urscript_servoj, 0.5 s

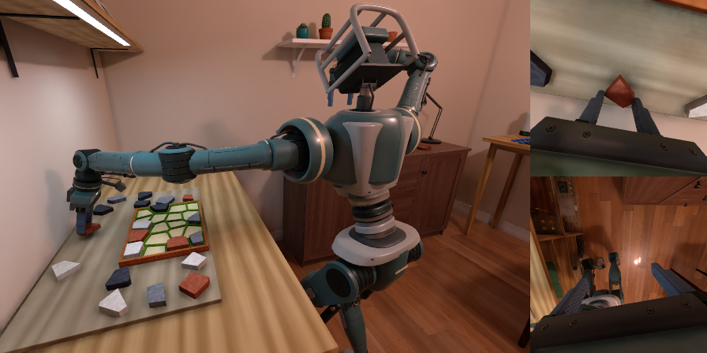R joints -12 137 46 102 -38 100 -138, 340 -241 360, 0 0 -100, 0 -100 0, 110. L joints 86 78 -91 42 -97 74 -140, 383 775 50, 7 27 -96, -96 28 0, 49. Torso joints 349. Base. Camera -488 663 462, 80 -49 -36, -53 -85 -1
servoj([-0.2147, 2.3956, 0.8027, 1.7886, -0.6719, 1.7373, -2.4048]) # right
rq_move(0) # right
servoj([1.5055, 1.3530, -1.5861, 0.7265, -1.7006, 1.2896, -2.4483]) # left
rq_move(142) # left
set_torso([0.349])
set_base([0.000, 0.000, 0.0000])

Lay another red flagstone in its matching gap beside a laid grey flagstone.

servoj([1.5778, 1.4714, -1.5589, 1.0928, -1.8586, 1.5550, -1.7165]) # left
rq_move(159) # left
set_base([0.000, 0.000, -0.0002])
